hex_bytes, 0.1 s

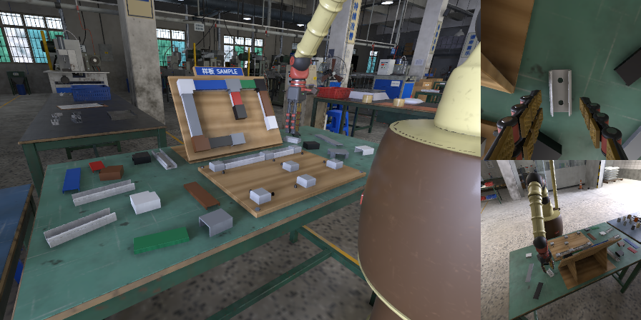R 246 242 1058, 0 100 -2, 61 1 79, 52. Base. Camera 307, 1 36 93, 100 -2 0

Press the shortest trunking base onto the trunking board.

7FE7FB7F47F67FF81C9B6800800800
